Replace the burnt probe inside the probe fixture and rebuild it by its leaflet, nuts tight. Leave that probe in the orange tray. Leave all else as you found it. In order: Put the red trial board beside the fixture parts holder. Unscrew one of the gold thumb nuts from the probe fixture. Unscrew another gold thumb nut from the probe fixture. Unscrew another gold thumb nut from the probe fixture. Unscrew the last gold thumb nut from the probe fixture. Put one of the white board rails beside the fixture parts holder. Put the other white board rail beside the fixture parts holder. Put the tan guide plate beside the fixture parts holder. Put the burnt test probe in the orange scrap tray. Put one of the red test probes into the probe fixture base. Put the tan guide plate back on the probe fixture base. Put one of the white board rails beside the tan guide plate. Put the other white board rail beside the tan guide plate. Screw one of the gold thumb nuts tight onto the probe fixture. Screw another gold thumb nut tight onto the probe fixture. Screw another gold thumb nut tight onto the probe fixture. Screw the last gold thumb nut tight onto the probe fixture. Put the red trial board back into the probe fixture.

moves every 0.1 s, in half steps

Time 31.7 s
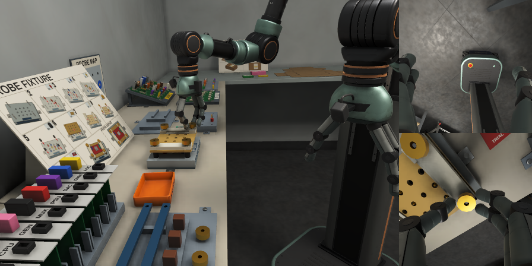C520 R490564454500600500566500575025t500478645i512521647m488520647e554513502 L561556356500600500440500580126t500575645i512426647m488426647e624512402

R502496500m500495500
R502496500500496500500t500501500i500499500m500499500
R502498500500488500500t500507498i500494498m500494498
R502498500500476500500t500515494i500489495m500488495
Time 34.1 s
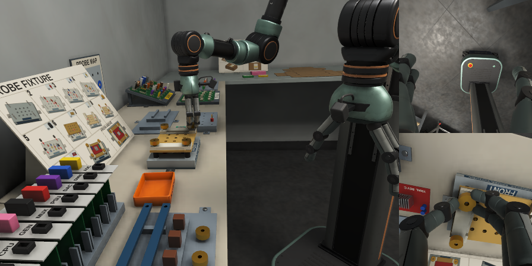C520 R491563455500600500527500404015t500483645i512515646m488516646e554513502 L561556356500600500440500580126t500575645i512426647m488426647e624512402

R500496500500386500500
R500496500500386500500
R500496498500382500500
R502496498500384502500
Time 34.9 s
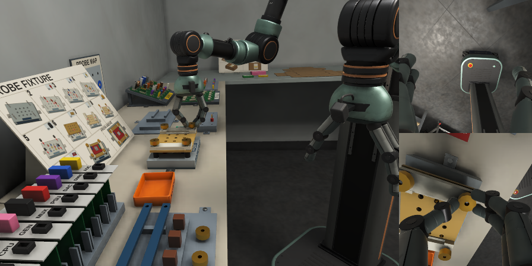C520 R490563455500600500593500536015t500483645i512515646m488516646e554513501 L561556356500600500440500580126t500575645i512426647m488426647e624512402

R502496500500466500500
Rt500515494m500487495
hold
Rt500513495i500490497m500488496
Rt500506498i500496499m500494498
Rt500499500i500501500m500501500
Rt500498500i500502500m500502500
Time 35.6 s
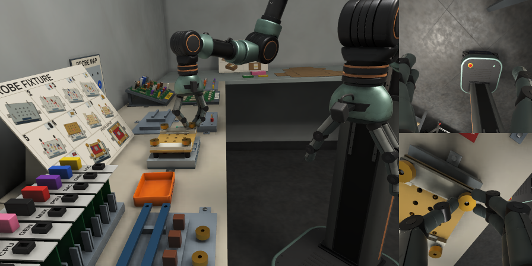C520 R490563455500600500590500543017t500482645i512516647m488517647e554513501 L561556356500600500440500580126t500575645i512426647m488426647e624512402

R502498500t500497500i500503500m500503500
R502498500500508500500t500497500i500503500m500503500
R502498502500518500500
R502498502500550500500t500499500
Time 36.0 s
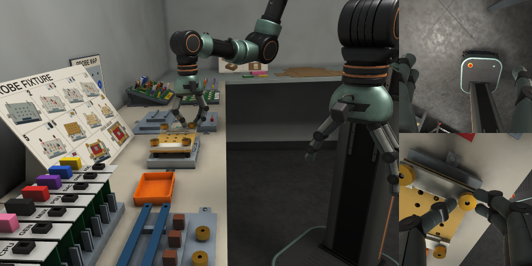C520 R490563455500600500594500533024t500479645i512519647m488521647e554513501 L561556355500600500440500580126t500575645i512426647m488426647e624512402

R502498502500586500500i500502500
R502498502500608500500t500499500
R504498503500614500500
R504498503500616500500
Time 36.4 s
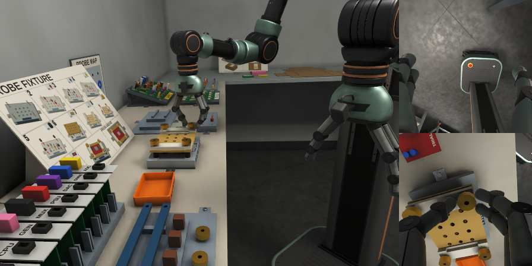C520 R490563455500600500590499456026t500478645i512521647m488521647e554513502 L561556355500600500440500580126t500575645i512426647m488426647e624512402

R502498502500616500500
R502498502500614500500
R502498502500616500500
R504498501500616500500
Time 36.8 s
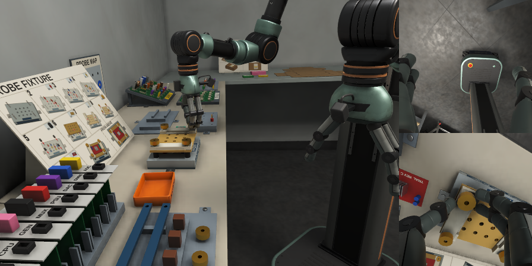C520 R490563455500600500538500408026t500478645i512521647m488521647e554513502 L561556356500600500440500580126t500575645i512426647m488426647e624512402

R504498501500616500500
R504498501500614500500
R504498499500616500500
R504498499500616500500
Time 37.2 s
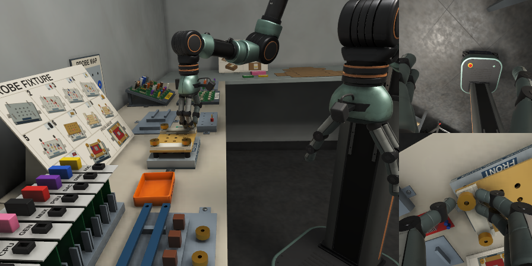C520 R491563455500600500447500415026t500478645i512521647m488521647e555513502 L561556356500600500440500580126t500575645i512426647m488426647e624512402

R504498499500616500500
R504498499500616500500
R504498499500618500500
R502498500500616500500
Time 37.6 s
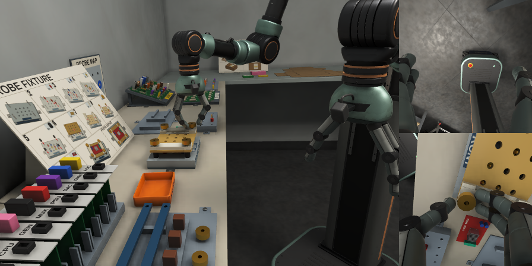C520 R491563455500600500401500485026t500478645i512521647m488521647e555513502 L561556356500600500440500580126t500575645i512426647m488426647e624512402

R502498498500616500500
R502498498500614500500
R502498498500616500500
R502498500500618500500
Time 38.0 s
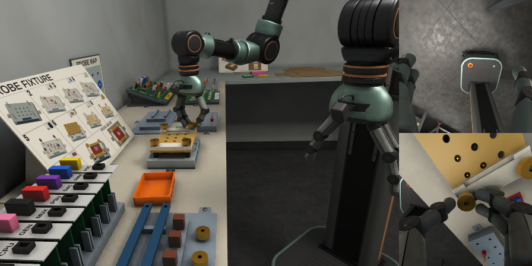C520 R491563454500600500424500564026t500478645i512521647m488521647e555513501 L561556355500600500440500580126t500575645i512426647m488426647e624512402

R500498500500616500500
R500498500500614500500
R500498500500616500500
R500498500500616500500
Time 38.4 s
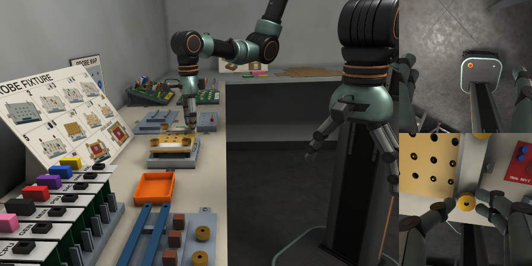C520 R490563454501600500498500600026t500478645i512521647m488521647e554513501 L561556356500600500440500580126t500575645i512426647m488426647e624512402

R500496500500614500500
R500496502500614502500
R502498502500594502500
R502498502500550500500
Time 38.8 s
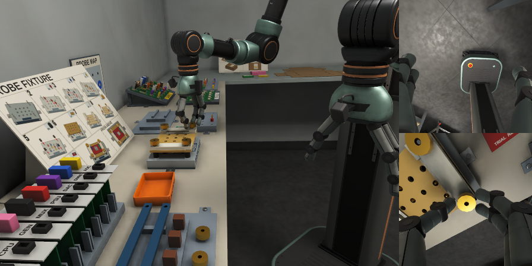C520 R490563455500600500561500579026t500478645i512521647m488521647e554513501 L561556356500600500440500580126t500575645i512426647m488426647e624512402

R502498500
hold
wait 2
Rt500503500i500496500m500496500
Rt500505500i500495500m500494500
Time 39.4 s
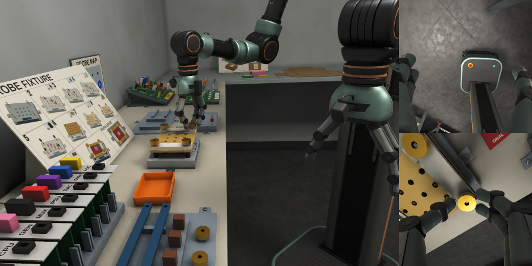C520 R490563454500600500566500575026t500478645i512521647m488521647e554513501 L561556355500600500440500580126t500575645i512426647m488426647e624512402

Ri500495500
R502498500500498500500t500502499i500498499m500497499
R502498500500490500500t500509497i500492497m500492497
R502498500500474500500t500517492i500486494m500487494
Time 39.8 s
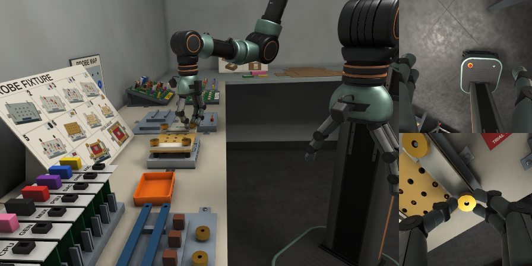C520 R490563454500600500565500576019t500481645i512518647m488517647e554513501 L561556356500600500440500580126t500575645i512426647m488426647e624512402

R502498500500438500500t500520491i500484494m500485494
R504496499500406500500t500519491i500485494m500485494
R504496501500388500500t500520491i500484494m500484494
R504496501498384500500m500483493
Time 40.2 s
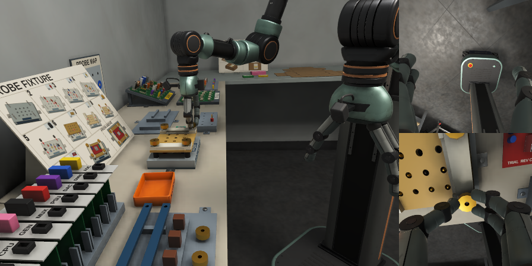C520 R490563454501600500508500600014t500484644i512515646m488515646e554513501 L561556355500600500440500580126t500575645i512426647m488426647e624512402

R504496501498386500500t500521490
R504496501500384502500t500520491m500484494
R504496501500384502500
R502496502500384500500
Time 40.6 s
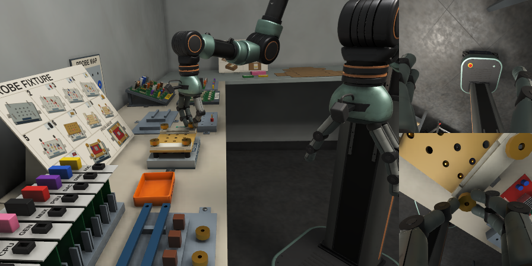C520 R491563454500600500439500579014t500484644i512515646m488515646e555513501 L561556355500600500440500580126t500575645i512426647m488426647e624512402

R502496502500384500500t500519492i500486495m500485494
R502496502500384500500
R502496502500384500500t500518492i500487495m500486494
R500496502500384500500t500517492
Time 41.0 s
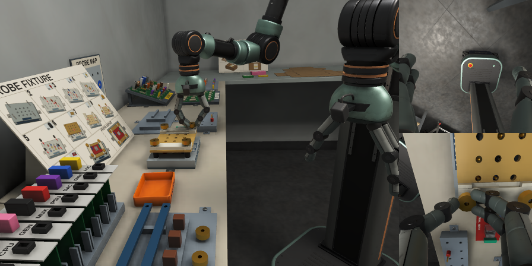C520 R491563455500600500400500496014t500484645i512515646m488515646e555513502 L561556356500600500440500580126t500575645i512426647m488426647e624512402

R500496502500384500500t500515493i500489496m500488495
R500496502500384500500
R500496502500384500500t500515494m500489496
R500496502500386500500
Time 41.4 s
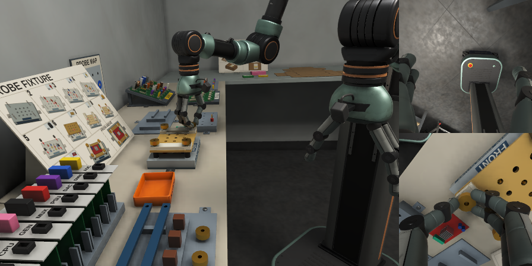C520 R491563455500600500429500429014t500483645i512515646m488515646e555513502 L561556356500600500440500580126t500575645i512426647m488426647e624512402

R500496502500384500500
R500496502500384500500
R500496500500386500500
R500496500500384500500
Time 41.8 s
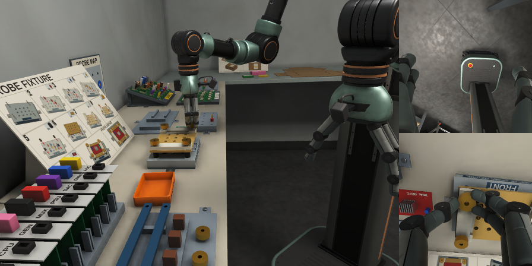C520 R491563455500600500517500401015t500483645i512515646m488515646e554513502 L561556355500600500440500580126t500575645i512426647m488426647e624512402

R500496500500386500500t500514494i500490496m500490496
R500496500500386500500
R500496498500386500500t500513494
R502496498500384500500
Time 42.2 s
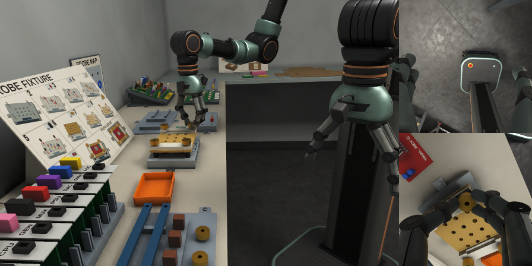C520 R490563455501600500585500447015t500484645i512515646m488515646e554513502 L561556355500600500440500580126t500575645i512426647m488426647e624512402

R502496498500386502500
R502496498498382502500t500515494i500489496m500488496
R502496498498388500500t500515493m500488495
R502496500500418500500
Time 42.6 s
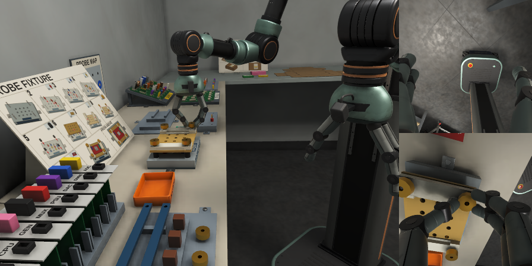C520 R490563455500600500596500529015t500484645i512515646m488515646e554513502 L561556356500600500440500580126t500575645i512426647m488426647e624512402

R502496500500464500500
hold
Rt500516493i500488495m500487495
Rt500514494i500489496m500488496
Rt500507497i500495498m500495498
Rt500499500i500501500m500501500
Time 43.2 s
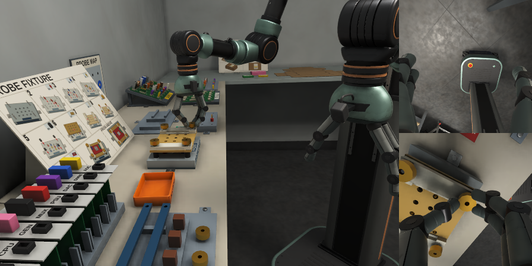C520 R490563455500600500590500543015t500483644i512516646m488516646e554513502 L561556356500600500440500580126t500575645i512426647m488426647e624512402

R502498500500502502500t500498500i500502500m500502500
Rt500497500i500503500m500503500
R504498501500502500500t500497500
R504498501500506500500i500502500m500502500
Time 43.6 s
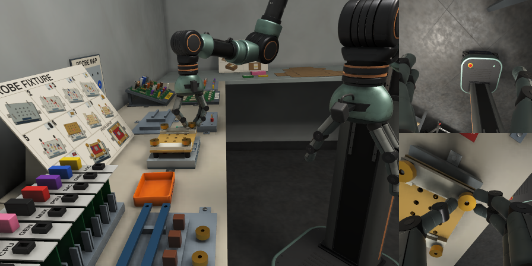C520 R490563454500600500591500542021t500481645i512519646m488519647e554513502 L561556356500600500440500580126t500575645i512426647m488426647e624512402

R502498502500538500500t500499500
R502498502500580500500i500502500m500502500
R502498502500606500500t500499501
R502498502500616500500t500498501
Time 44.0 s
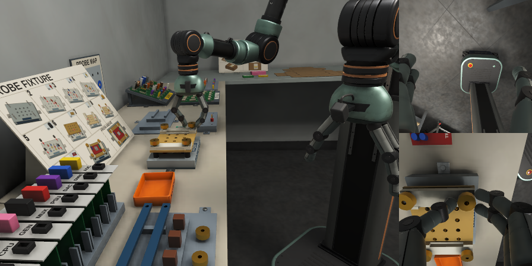C520 R490563455500600500600500494024t500479645i512520646m488520647e554513502 L561556355500600500440500580126t500575645i512426647m488426647e624512402

R502498502500616500500m500501500
R502498502500616500500
R502498502500614500500
R504498501500616500500
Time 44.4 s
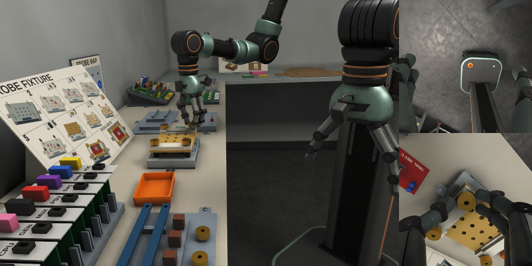C520 R490563455500600500553500415026t500478646i512521646m488521647e554513502 L561556355500600500440500580126t500575645i512426647m488426647e624512402

R504498501500614500500
R504498501500616500500
R504498501500616500500
R504498501500616500500
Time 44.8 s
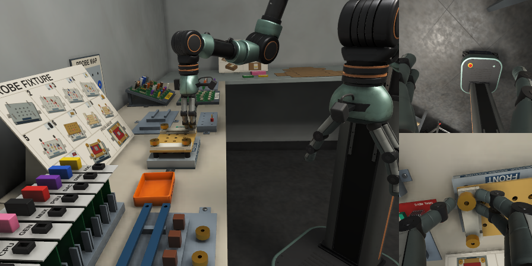C520 R491563455500600500482500402026t500478646i512521646m488521647e554513502 L561556356500600500440500580126t500575645i512426647m488426647e624512402

R504498499498616500500
R504498499498616500500
R502498500500616500500
R502498500500614500500
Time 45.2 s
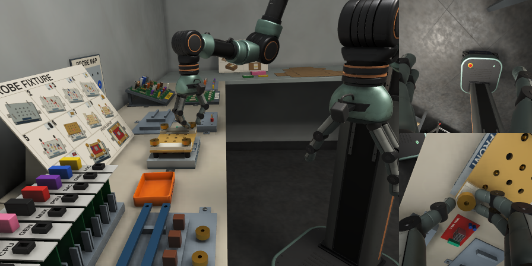C520 R491563455500600500409500458026t500478646i512521646m488521647e555513502 L561556356500600500440500580126t500575645i512426647m488426647e624512402

R502498498500614500500
R504500498500616500500
R502498500500618500500
R502498500500616500500
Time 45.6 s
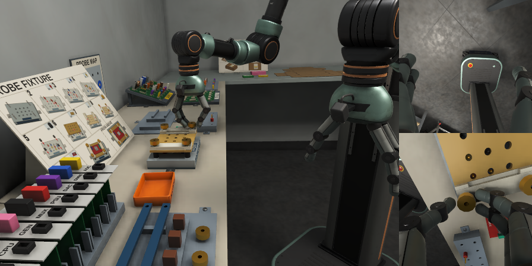C520 R491563455500600500409500541026t500478646i512521646m488521647e555513502 L561556355500600500440500580126t500575645i512426647m488426647e624512402

R502498500500612500500
R502498500500582500500
R502498500500536500500
hold
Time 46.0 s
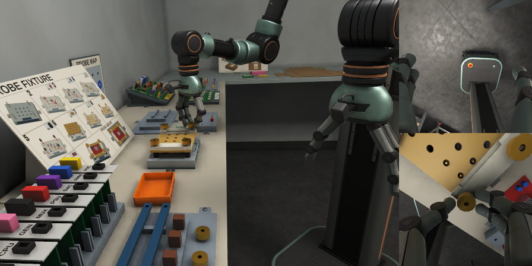C520 R491563454500600500437500578026t500478646i512521646m488521647e555513501 L561556356500600500440500580126t500575645i512426647m488426647e624512402

hold
Rt500502500i500499500m500498500
Rt500505500i500496500m500495500
Rt500505500
R502498500500498500500t500505500i500496500m500495500
R502498500500496500500t500501500i500501500m500499500
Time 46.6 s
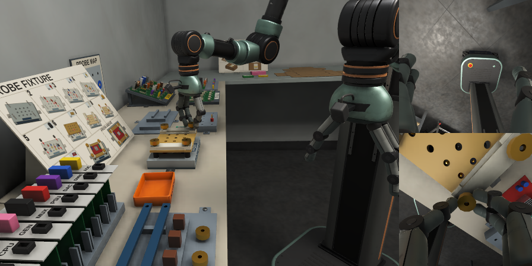C520 R491563454500600500437500577019t500482646i512518646m488518647e555513501 L561556356500600500440500580126t500575645i512426647m488426647e624512402

R502498500500488500500t500509496i500494498m500493497
R502498502500450500500t500517492i500488495m500486494
R502498502500408500500t500523489i500483493m500482492
R502496502498388500500i500485494
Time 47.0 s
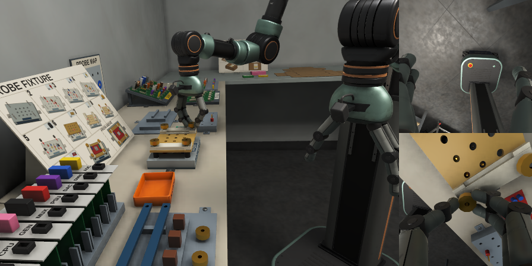C520 R491563454501600500414500550015t500484645i512515645m488516646e555513501 L561556355500600500440500580126t500575645i512426647m488426647e624512402

R500496502498386500500t500517492i500489496m500486495
R500496502498384502500t500515494i500491497m500488496
R500496502500386502500t500517492i500489496m500486495
R500496502500384502500t500520491i500486495m500484494
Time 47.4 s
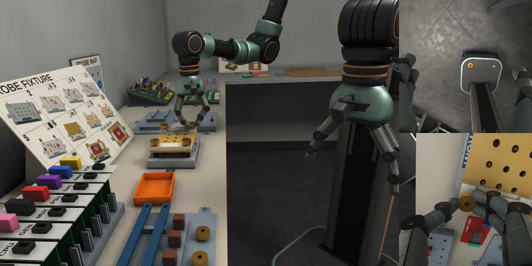C520 R491563455500600500405500470015t500484645i512516645m488516646e555513502 L561556356500600500440500580126t500575645i512426647m488426647e624512402

R500496502500384500500t500521490i500485494m500482493
R500496500500384500500
R500496500500386500500t500518492i500488496m500485495
R500496500500386500500t500516493i500490496m500488495
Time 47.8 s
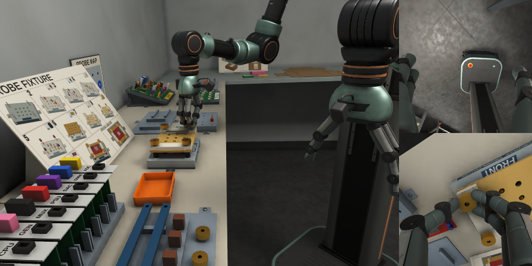C520 R491563455500600500461500408014t500484645i512515645m488516646e555513502 L561556356500600500440500580126t500575645i512426647m488426647e624512402

R500496500500386500500t500518492i500488496m500486495
R500496500500386500500t500521490i500485494m500483493
R500498500500386500500
R500498500500384500500
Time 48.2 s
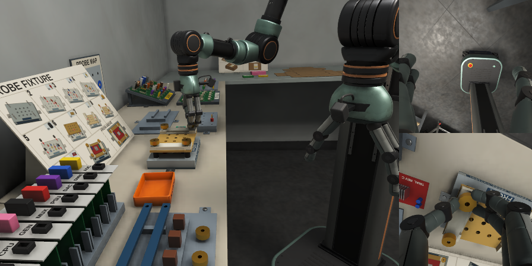C520 R490563455500600500542500409014t500484645i512515646m488516646e554513502 L561556356500600500440500580126t500575645i512426647m488426647e624512402

R502498500500384500500
R502498498500382500500
R502496498500386500500
R502496500498384500500
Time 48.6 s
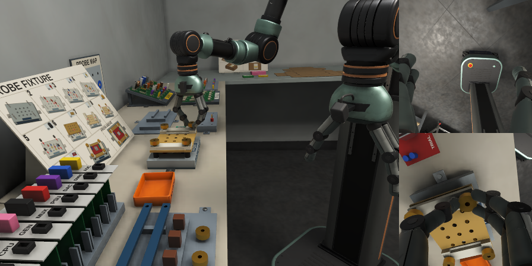C520 R490563455501600500596500472014t500484645i512515646m488516646e554513501 L561556355500600500440500580126t500575645i512426647m488426647e624512402

R502494500498384500500
R504492499500392502500
R504492499500430502500
hold
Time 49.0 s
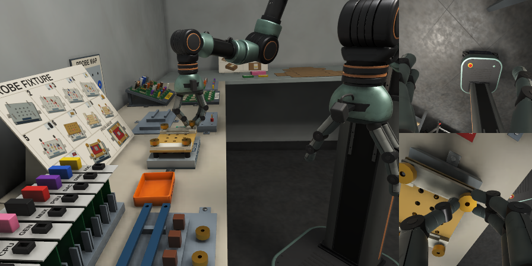C520 R490562455500600500591500542014t500484645i512515646m488516646e554513502 L561556356500600500440500580126t500575645i512426647m488426647e624512402

Rt500518492i500487495m500485494
R502498500500500500500t500514494i500490497m500488496
hold
Rm500488495
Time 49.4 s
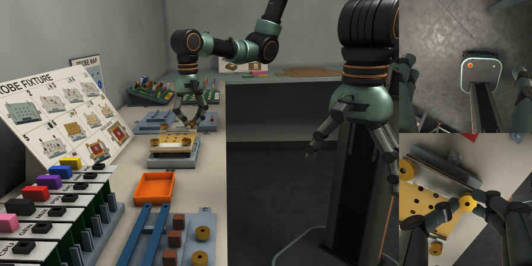C520 R490562454500600500590500543015t500484645i512516646m488516646e554513502 L561556356500600500440500580126t500575645i512426647m488426647e624512402

R502496500
R502484502
R503474506500504500500
R510480529500518500500
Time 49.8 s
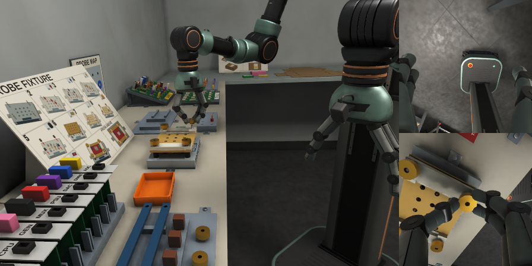C520 R490560455500600500591500542015t500484645i512516646m488516646e554513502 L561556355500600500440500580126t500575645i512426647m488426647e624512402

R517498556500534500500
R521530570500540500500
R520558566500538500500
R513572543500526500500
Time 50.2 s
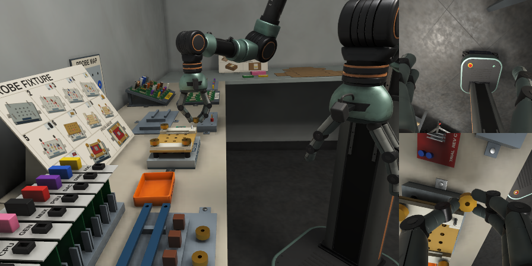C520 R494565467500600500598500518015t500484645i512516646m488516646e557512516 L561556356500600500440500580126t500575645i512426647m488426647e624512402

R509572521500514500500
R503550506t500515494i500488496m500486495
R502530500500502500500t500517492i500487494m500485494
R502520500t500516493i500488495m500486495
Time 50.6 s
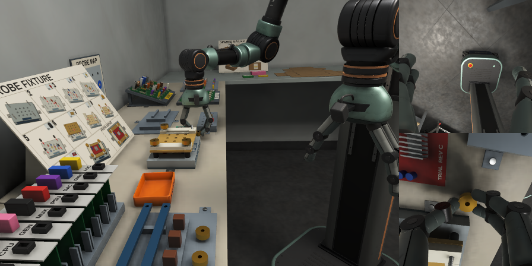C520 R494577470500600500599500511015t500484645i512516646m488516646e559513517 L561556355500600500440500580126t500575645i512426647m488426647e624512402

R504516501t500514494i500489496m500487495
R504508501i500490496
hold
R502498500
hold
